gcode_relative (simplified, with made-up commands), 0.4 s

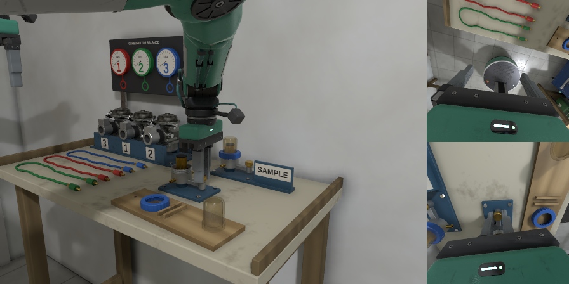R 723 -220 47, 0 0 -100, -100 -6 0, 18. L 511 156 253, -1 -1 -100, 0 -100 1, 110. Camera 139 -613 296, 82 51 -24, 53 -85 0

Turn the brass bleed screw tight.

T1 G91 G1 X-0.8 Y-0.2 Z-0.3 A0.1 B-0.2 C-36.6 S0.0
